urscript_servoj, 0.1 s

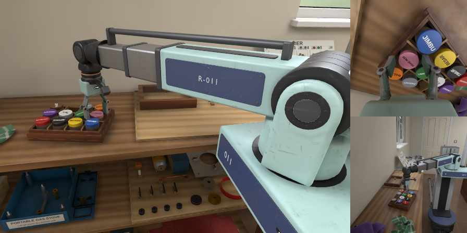R joints 53 85 99 100 0 -85 6, 450 -521 65, 0 0 -100, 86 52 0, 62. Torso joints 675. Base. Camera 369 285 487, -23 -84 -49, -97 24 4
servoj([0.9182, 1.4911, 0.099, 0.100, 0.0037, -1.4917, 0.1077])
rq_move(91)
set_torso([0.675])
set_base([0.000, 0.000, 0.0000])

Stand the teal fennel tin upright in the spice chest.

servoj([0.9183, 1.5154, 0.099, 0.099, 0.0037, -1.5158, 0.1078])
